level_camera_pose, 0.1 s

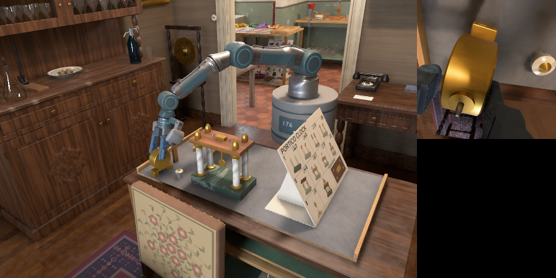R -249 691 1210, -20 96 -21, 71 0 -71, 54. Base. Camera 796, -3 45 89, 100 6 0
R438673553480596479571500429054 B500500500

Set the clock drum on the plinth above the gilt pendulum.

R437675552479596479571500429054
